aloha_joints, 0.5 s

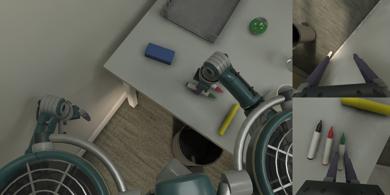R joints 69 27 -60 68 64 -101 -19, 429 -185 764, 0 0 -100, -80 61 0, 17. L joints 62 47 -61 76 70 -93 23, 397 295 733, 0 0 -100, 0 100 0, 80. Torso joints 410. Camera 189 60 1605, 28 -5 -96, -17 -99 0
[1.085, 0.826, -1.057, 1.325, 1.223, -1.626, 0.405, 1.00, 1.203, 0.466, -1.040, 1.186, 1.122, -1.758, -0.331, 0.21, 0.410]

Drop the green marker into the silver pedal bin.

[1.085, 0.825, -1.057, 1.322, 1.223, -1.625, 0.404, 1.00, 1.329, 0.503, -1.250, 1.637, 1.318, -1.854, 0.161, 0.10, 0.410]
